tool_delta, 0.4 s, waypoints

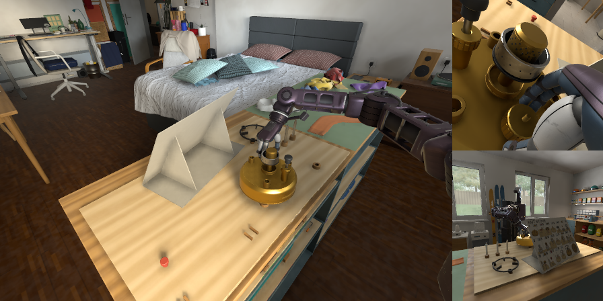R 150 458 622, 10 98 -14, -82 0 -58, 40, tips 13 13 105, 20 66 106, 6 66 106, -8 34 56, -18 33 50. Base. Camera 573, -1 58 82, 100 1 0

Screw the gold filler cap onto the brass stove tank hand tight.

R500500500500500500490t500505500i500494500m500494500r500500499l500500500 B500500500
